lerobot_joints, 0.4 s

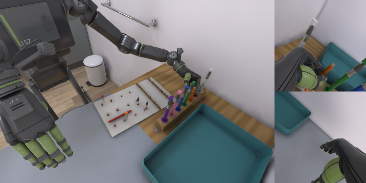R joints 73 34 -57 109 -132 99 -122, 524 -130 245, 0 0 -100, 100 0 0, 96, tips 15 -12 123, 21 106 124, 4 106 125, -13 107 122, -28 104 102. L joints 26 36 2 58 95 -39 7, 640 422 93, 54 -77 -34, -82 -58 -1, 3, tips 15 -33 124, 16 -58 126, 7 -44 68, -10 -41 61, -21 -40 55. Torso joints 426. Base. Camera 769 -98 570, -48 49 -73, 70 71 2
{"right_j1.pos": 72.7, "right_j2.pos": 34.3, "right_j3.pos": -56.7, "right_j4.pos": 108.8, "right_j5.pos": -131.6, "right_j6.pos": 99.0, "right_j7.pos": -122.3, "right_grip.pos": 100, "right_thumb_x.pos": 14.9, "right_thumb_y.pos": -12.0, "right_thumb_z.pos": 123.1, "right_index_x.pos": 21.1, "right_index_y.pos": 105.6, "right_index_z.pos": 124.2, "right_middle_x.pos": 3.9, "right_middle_y.pos": 106.3, "right_middle_z.pos": 125.3, "right_ring_x.pos": -12.5, "right_ring_y.pos": 106.7, "right_ring_z.pos": 121.6, "right_little_x.pos": -28.2, "right_little_y.pos": 104.4, "right_little_z.pos": 102.2, "left_j1.pos": 26.4, "left_j2.pos": 35.7, "left_j3.pos": 2.4, "left_j4.pos": 57.5, "left_j5.pos": 95.1, "left_j6.pos": -38.8, "left_j7.pos": 7.5, "left_grip.pos": 3, "left_thumb_x.pos": 15.4, "left_thumb_y.pos": -33.5, "left_thumb_z.pos": 124.5, "left_index_x.pos": 15.9, "left_index_y.pos": -58.4, "left_index_z.pos": 126.3, "left_middle_x.pos": 6.6, "left_middle_y.pos": -43.6, "left_middle_z.pos": 67.6, "left_ring_x.pos": -9.6, "left_ring_y.pos": -40.9, "left_ring_z.pos": 60.5, "left_little_x.pos": -21.3, "left_little_y.pos": -40.1, "left_little_z.pos": 54.5, "t1.pos": 425.8, "forward.pos": 0.0, "left.pos": 0.0, "turn_left.pos": 0.0}

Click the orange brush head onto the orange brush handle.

{"right_j1.pos": 72.7, "right_j2.pos": 34.3, "right_j3.pos": -56.7, "right_j4.pos": 108.8, "right_j5.pos": -131.6, "right_j6.pos": 99.0, "right_j7.pos": -122.3, "right_grip.pos": 100, "right_thumb_x.pos": 14.9, "right_thumb_y.pos": -12.0, "right_thumb_z.pos": 123.1, "right_index_x.pos": 21.1, "right_index_y.pos": 105.6, "right_index_z.pos": 124.3, "right_middle_x.pos": 3.9, "right_middle_y.pos": 106.3, "right_middle_z.pos": 125.3, "right_ring_x.pos": -12.6, "right_ring_y.pos": 106.7, "right_ring_z.pos": 121.6, "right_little_x.pos": -28.2, "right_little_y.pos": 104.3, "right_little_z.pos": 102.2, "left_j1.pos": 26.4, "left_j2.pos": 35.7, "left_j3.pos": 2.4, "left_j4.pos": 57.5, "left_j5.pos": 95.0, "left_j6.pos": -38.7, "left_j7.pos": 7.6, "left_grip.pos": 12, "left_thumb_x.pos": 15.6, "left_thumb_y.pos": -28.1, "left_thumb_z.pos": 124.4, "left_index_x.pos": 14.9, "left_index_y.pos": -66.4, "left_index_z.pos": 125.3, "left_middle_x.pos": 6.6, "left_middle_y.pos": -43.6, "left_middle_z.pos": 72.5, "left_ring_x.pos": -9.6, "left_ring_y.pos": -39.9, "left_ring_z.pos": 63.5, "left_little_x.pos": -21.3, "left_little_y.pos": -39.1, "left_little_z.pos": 57.5, "t1.pos": 425.8, "forward.pos": -0.1, "left.pos": 0.1, "turn_left.pos": 0.0}
